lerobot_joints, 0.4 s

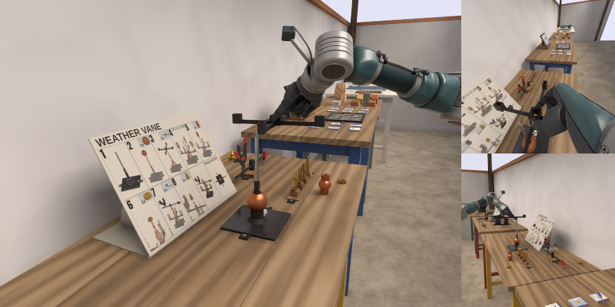R joints 90 20 -71 77 30 -98 127, 745 -87 295, 63 20 -75, 32 -95 2, 9, tips 16 31 124, 15 64 125, 6 45 63, -10 43 56, -22 42 51. Torso joints 608. Base. Camera 274 556 429, 68 -68 -28, -71 -70 -2
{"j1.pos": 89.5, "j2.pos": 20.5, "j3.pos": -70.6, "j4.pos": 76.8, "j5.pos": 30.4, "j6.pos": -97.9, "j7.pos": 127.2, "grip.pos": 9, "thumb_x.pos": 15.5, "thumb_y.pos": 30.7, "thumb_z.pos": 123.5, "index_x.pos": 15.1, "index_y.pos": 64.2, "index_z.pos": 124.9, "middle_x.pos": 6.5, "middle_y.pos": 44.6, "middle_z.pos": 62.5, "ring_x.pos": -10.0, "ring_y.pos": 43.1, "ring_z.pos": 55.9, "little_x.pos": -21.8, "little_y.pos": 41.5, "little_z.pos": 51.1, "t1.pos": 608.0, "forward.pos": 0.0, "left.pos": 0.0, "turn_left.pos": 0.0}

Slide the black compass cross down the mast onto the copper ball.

{"j1.pos": 89.8, "j2.pos": 18.2, "j3.pos": -70.6, "j4.pos": 73.2, "j5.pos": 29.7, "j6.pos": -96.4, "j7.pos": 127.0, "grip.pos": 0, "thumb_x.pos": 20.5, "thumb_y.pos": 64.0, "thumb_z.pos": 107.7, "index_x.pos": 22.1, "index_y.pos": 30.2, "index_z.pos": 108.0, "middle_x.pos": 6.5, "middle_y.pos": 44.6, "middle_z.pos": 63.0, "ring_x.pos": -10.1, "ring_y.pos": 43.3, "ring_z.pos": 55.7, "little_x.pos": -21.4, "little_y.pos": 41.5, "little_z.pos": 51.1, "t1.pos": 608.1, "forward.pos": 0.0, "left.pos": 0.1, "turn_left.pos": 0.0}
